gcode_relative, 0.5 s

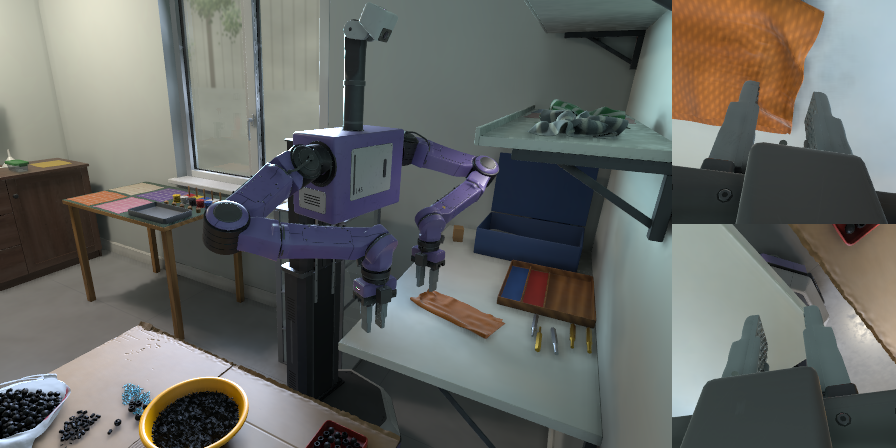R 343 -255 92, 1 0 -100, -32 -95 0, 30. L 292 100 45, 5 -1 -100, -99 11 -5, 37. Base. Camera 842 -967 651, -62 71 -33, 75 67 2

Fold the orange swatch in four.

T2 G91 G1 X2.9 Y-2.5 Z-25.9 A0.0 B0.0 C1.0 S36.9
